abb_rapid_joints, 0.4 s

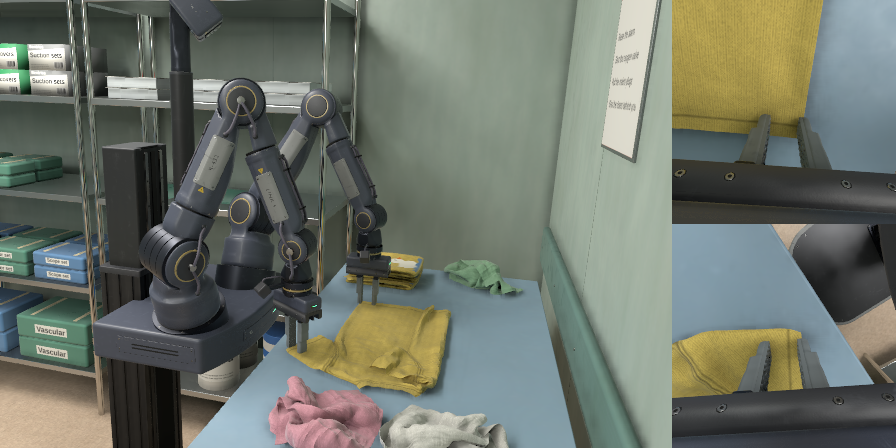R joints -61 42 -45 134 24 23 120, 296 -106 859, 0 0 -100, -85 52 0, 27. L joints -16 32 -19 121 -20 30 -73, 385 207 860, 0 0 -100, -100 1 0, 27. Torso joints 513. Base. Camera 664 -1173 1409, -25 94 -24, 96 27 3
T_ROB_R: MoveAbsJ [-60.8,41.5,-44.8,134.5,24.3,23.2,120.4], vmax, fine, tool0;
T_ROB_R: g_MoveTo 26.7;
T_ROB_L: MoveAbsJ [-16.2,31.5,-19.3,120.6,-20.2,30.5,-73.5], vmax, fine, tool0;
T_ROB_L: g_MoveTo 27.4;
Set_torso [513.0];
Set_base [0.0,0.0,0.0];

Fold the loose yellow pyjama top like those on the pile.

T_ROB_R: MoveAbsJ [-60.7,41.5,-44.7,134.6,24.4,23.1,120.3], vmax, fine, tool0;
T_ROB_R: g_MoveTo 29.7;
T_ROB_L: MoveAbsJ [-16.2,31.6,-19.3,120.6,-20.2,30.3,-73.4], vmax, fine, tool0;
Set_base [-0.2,0.0,0.0];
